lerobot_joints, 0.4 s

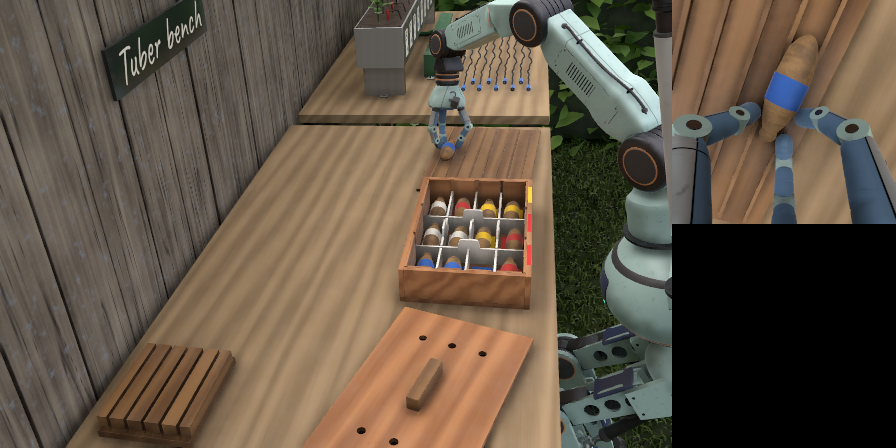R joints 35 39 69 18 73 -41, 478 -286 31, -3 25 -97, 100 -1 -4, 32, tips 0 -34 147, 18 10 147, -15 9 147. Torso joints 156. Base. Camera -30 1434 846, 38 -77 -50, -91 -40 -9
{"j1.pos": 35.1, "j2.pos": 39.2, "j3.pos": 69.2, "j4.pos": 17.8, "j5.pos": 73.3, "j6.pos": -41.2, "grip.pos": 22, "thumb_x.pos": 0.0, "thumb_y.pos": -33.7, "thumb_z.pos": 146.5, "index_x.pos": 17.8, "index_y.pos": 10.2, "index_z.pos": 147.1, "middle_x.pos": -15.2, "middle_y.pos": 8.9, "middle_z.pos": 146.6, "t1.pos": 155.8, "forward.pos": 0.0, "left.pos": 0.0, "turn_left.pos": 0.0}

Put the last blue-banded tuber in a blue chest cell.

{"j1.pos": 35.1, "j2.pos": 39.2, "j3.pos": 69.1, "j4.pos": 17.8, "j5.pos": 73.4, "j6.pos": -41.1, "grip.pos": 7, "thumb_x.pos": 0.0, "thumb_y.pos": -22.3, "thumb_z.pos": 148.4, "index_x.pos": 12.8, "index_y.pos": 7.1, "index_z.pos": 145.9, "middle_x.pos": -8.7, "middle_y.pos": 4.8, "middle_z.pos": 146.1, "t1.pos": 155.8, "forward.pos": 0.0, "left.pos": 0.1, "turn_left.pos": 0.0}
